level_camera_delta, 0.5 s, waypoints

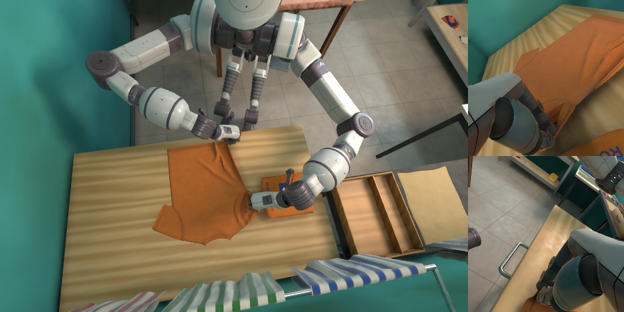R 7 989 435, -1 100 1, 99 1 17, 0, tips 21 48 154, 30 64 155, 7 61 154. L 141 971 122, 0 100 0, 99 0 16, 0, tips 20 -49 154, 30 -64 155, 4 -59 154. Base. Camera 1814, 3 94 33, 100 -3 0

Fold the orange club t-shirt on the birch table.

R498500500500500500501t505537483i498474488m499489494 L498500500500500500500t506463483i498525488m503510494 B501498500
